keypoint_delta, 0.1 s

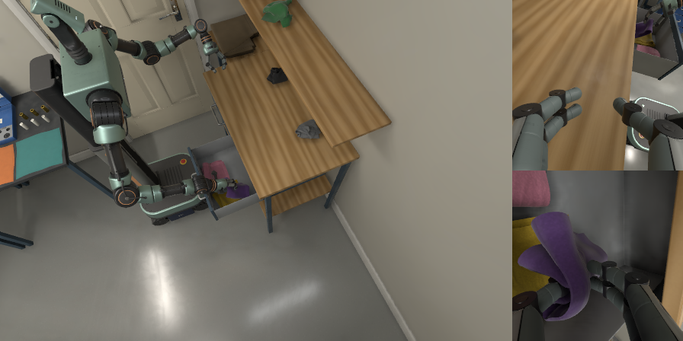R -203 1418 607, 59 76 28, 71 -65 26, 12, tips 0 -34 145, 12 -5 144, -12 -5 144. L -291 1238 1265, 34 68 -65, -82 -12 -56, 39, tips 0 28 145, 12 -28 146, -12 -27 147. Base. Camera 2148, -6 90 44, 100 6 0

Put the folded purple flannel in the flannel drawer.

R499501498503496501486513496t500503499i500499500m500498499 L500500500t500500500i500499500m500500500
